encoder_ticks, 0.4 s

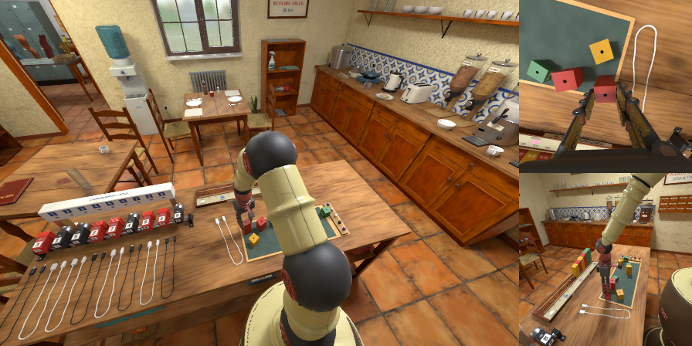R joints 16 11 41 97 1 31 -9, 509 -132 93, 0 1 -100, 12 99 0, 39. Torso joints 250. Base. Camera 43 139 947, 58 -45 -68, -61 -79 0
2227,2175,2513,3151,2055,2402,1945,39,250,0,0,2048

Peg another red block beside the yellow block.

2226,2171,2509,3151,2054,2410,1944,0,250,0,0,2048
